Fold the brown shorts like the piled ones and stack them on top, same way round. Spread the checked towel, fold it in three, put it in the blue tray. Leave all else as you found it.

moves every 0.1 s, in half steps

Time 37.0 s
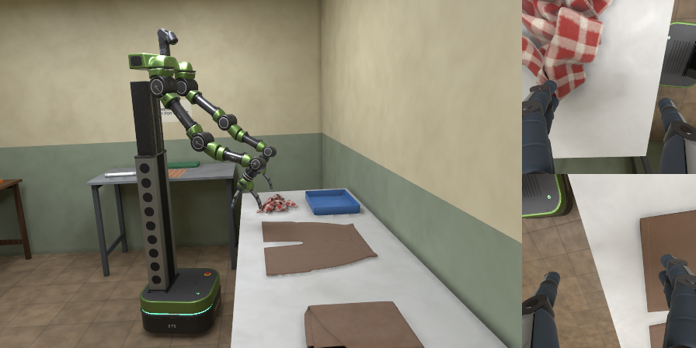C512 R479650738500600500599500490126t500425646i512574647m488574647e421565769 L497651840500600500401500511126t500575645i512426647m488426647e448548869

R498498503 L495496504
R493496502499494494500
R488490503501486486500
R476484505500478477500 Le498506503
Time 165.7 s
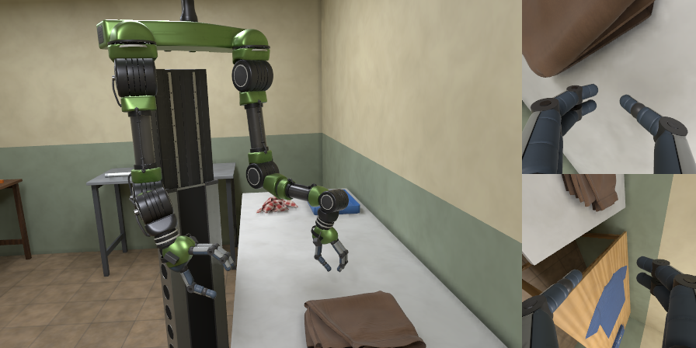C512 R472611458583550476550414493071t500456646i512544646m488544646e408582551 L559652551524596483422529556028t500523644i512478646m488477646e502582614

R471504505510516490500 L475520529506520509500t500500501i500500501m500500501
R475504506509514492500 L479518527504518508500t500497500i500503500m500502500
R481502505506510492500 L484512521504514505500t500504502i500498501m500498501
R489500504502506497500 L490506513t500503501
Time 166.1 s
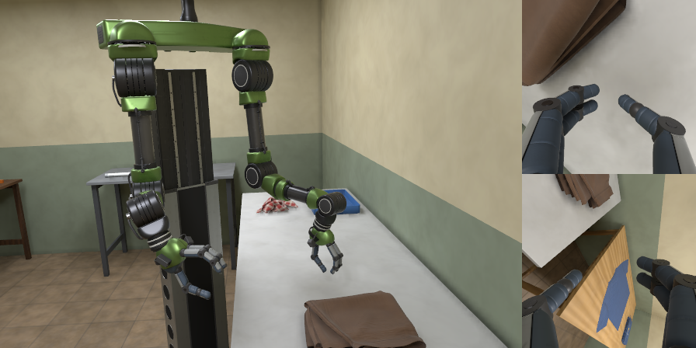C512 R469612459583548472545412485071t500456646i512544646m488544646e407582554 L556655555518597483427525564025t500521645i512479646m488478646e500582616

L495502506502504501500
L499500502
hold
hold
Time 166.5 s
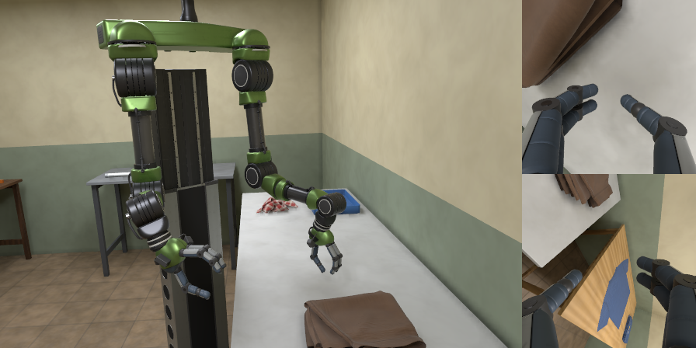C512 R468612459583547471545412484071t500456646i512544646m488544646e407582555 L555655555518597484428524565029t500524646i512478647m488477647e500582616

hold
hold
L500498503
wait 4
B497503504
B491507511
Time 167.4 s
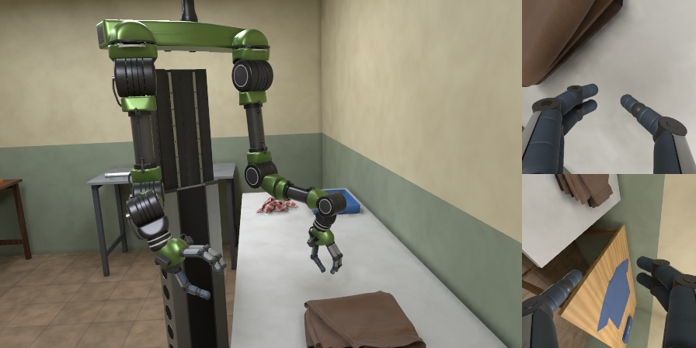C512 R468612459583547471545412484071t500456646i512544646m488544646e407582555 L556655556518597484428524565029t500524646i512478647m488477647e500582616

B485513518
B479518525
B473523532
B467526539
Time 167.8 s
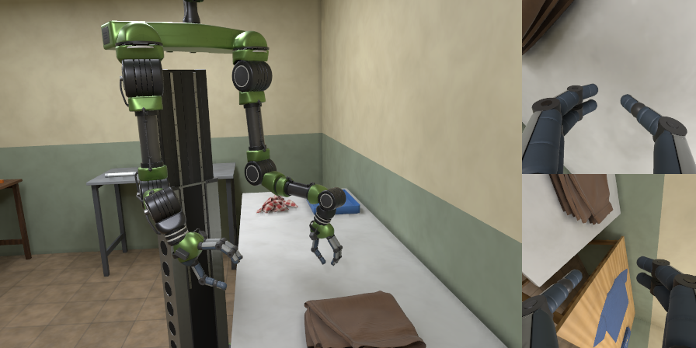C512 R480612473585547478546412488071t500456646i512544646m488544646e411582565 L559655576519597485423524560029t500524646i512478647m488477647e500582632

R501498506 B463530544
B459533549
B455536554
B451539558
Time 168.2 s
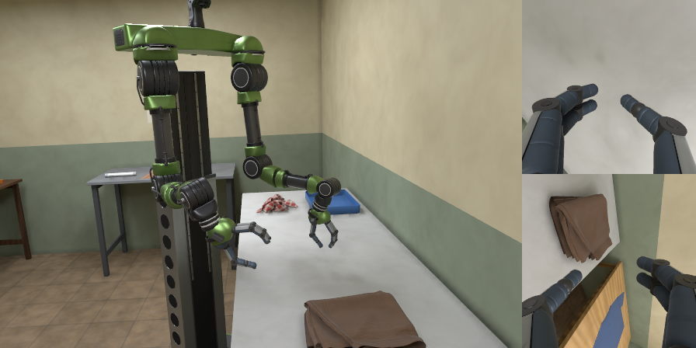C512 R499612503587547490547412494071t500456646i512544646m488544646e418582583 L563655616521597488416524548029t500524646i512478647m488477647e496582663

B448541561
B446542564
B444543566
B443544567
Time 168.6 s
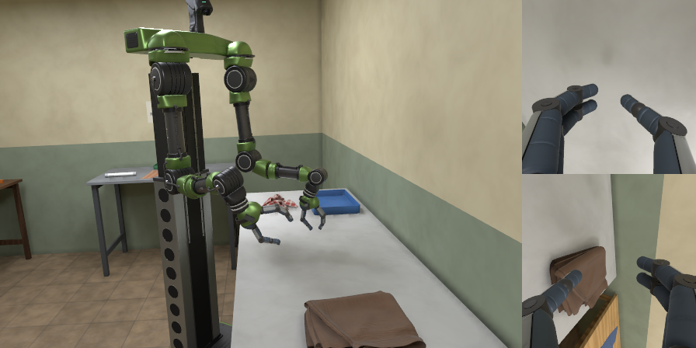C512 R517612546588547507547412504071t500456646i512544646m488544646e422582609 L559655669522597492408524531029t500524646i512478647m488477647e484582702

B443545567
B444544566
B445543565
B447541563
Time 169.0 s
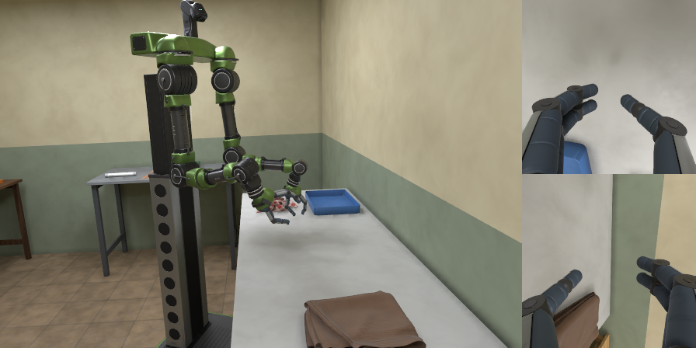C512 R527612593585548524546412513071t500456646i512544646m488544646e422582636 L543655722524597497404524512029t500524646i512478647m488477647e463582739

B449539560
B453537556
B457535551
B461532546
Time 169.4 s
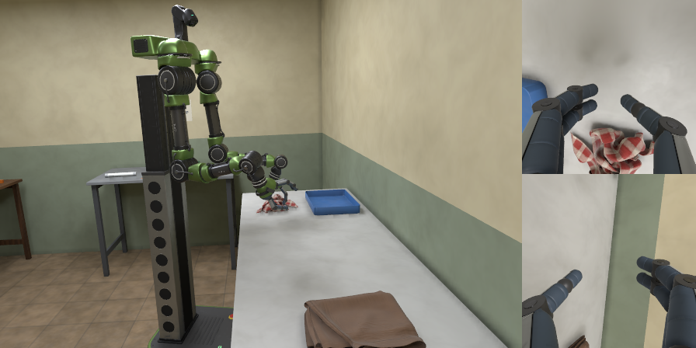C512 R528611635579547538543412521071t500456646i512544646m488544646e417582659 L522655765524597501403524495029t500524646i512478647m488477647e440582768

B466528541
B472523535
B477519528
B482515521
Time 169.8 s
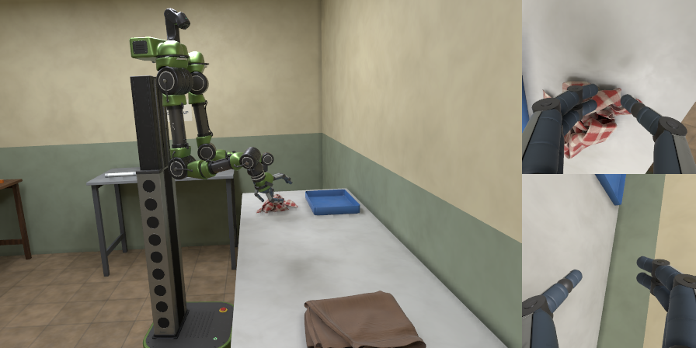C512 R525611661575547546540412525071t500456646i512544646m488544646e412582672 L505655789524597503404524485029t500524646i512478647m488477647e424582783

B489510514
B495504507
hold
hold
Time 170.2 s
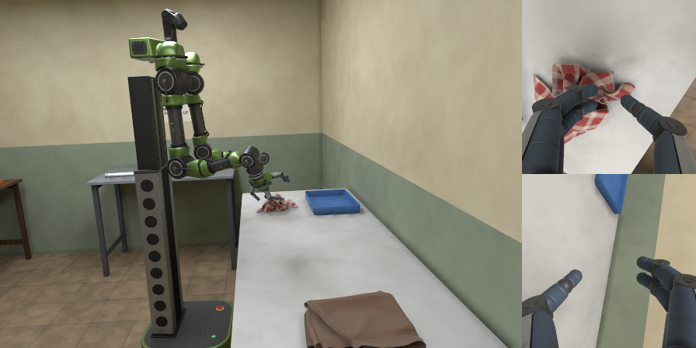C512 R524611667574547548539412526071t500456646i512544646m488544646e411582676 L500655795524597504405524482029t500524646i512478647m488477647e419582787

hold
hold
hold
hold
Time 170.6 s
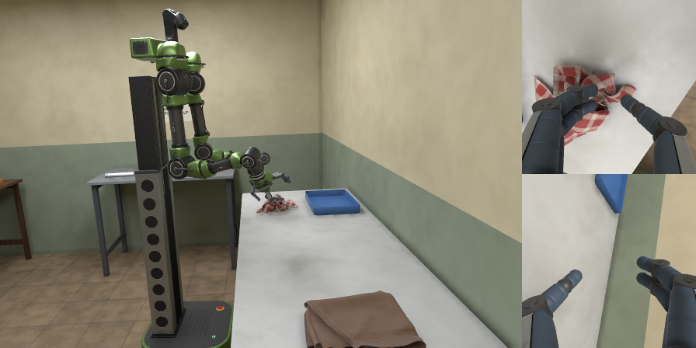C512 R524612666573547549540412526071t500456646i512544646m488544646e411582676 L500655794524597504404524483029t500524646i512478647m488477647e419582787

hold
hold
hold
L497504500500500503500
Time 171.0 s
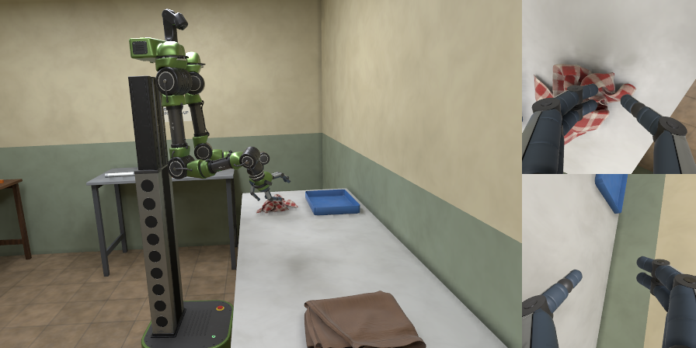C512 R524612666574547548540412526071t500456646i512544646m488544646e411582676 L500655794524597504404524483029t500524646i512478647m488477647e419582787

L493508502500498507500
L486518505498498509500
L482526507497496510500
L480534507497498510500
